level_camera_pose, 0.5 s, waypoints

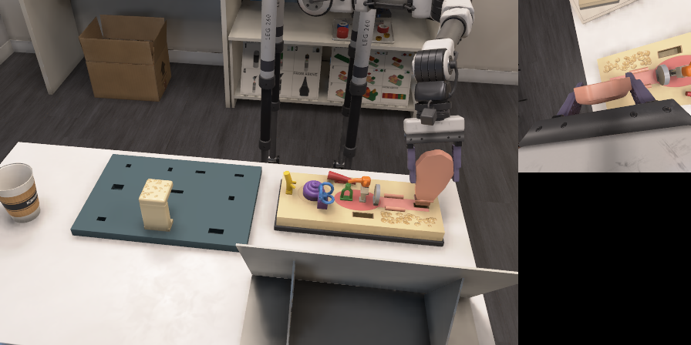R 362 684 780, 8 87 -49, -98 17 13, 73. Base. Camera 813, 0 65 76, 100 0 0
R590671445508587451402517513073 B500500500

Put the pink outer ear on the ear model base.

R591674445508587451402516513063
